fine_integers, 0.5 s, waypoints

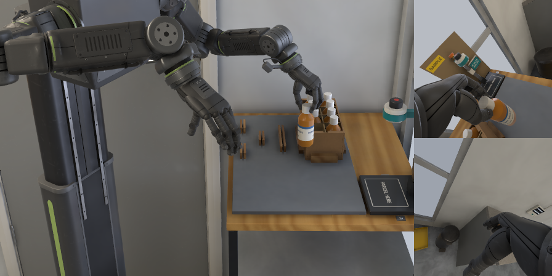R 524 -215 470, 0 0 -100, 100 0 0, 81, tips 13 -10 103, 18 89 104, 3 90 105, -11 90 102, -24 88 86. L 412 393 240, 3 0 -100, -99 -12 -3, 18, tips 12 -23 104, 20 -54 106, 5 -53 104, -8 -33 49, -18 -33 44. Base. Camera 1107 -1042 1044, -51 70 -49, 82 57 -3
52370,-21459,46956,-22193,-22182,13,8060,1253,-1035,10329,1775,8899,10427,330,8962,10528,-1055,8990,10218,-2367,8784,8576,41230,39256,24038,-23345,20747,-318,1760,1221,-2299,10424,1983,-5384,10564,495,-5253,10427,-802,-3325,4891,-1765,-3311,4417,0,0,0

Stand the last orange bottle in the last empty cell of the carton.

52382,-21528,46927,-22197,-22177,4,8060,1252,-1034,10329,1776,8898,10428,330,8961,10528,-1056,8989,10218,-2367,8783,8577,38273,51729,23769,-24426,19381,-234,265,1438,-3953,9916,1859,-4391,10250,465,-4535,10132,-812,-3341,4868,-1746,-3309,4422,1,-5,-1
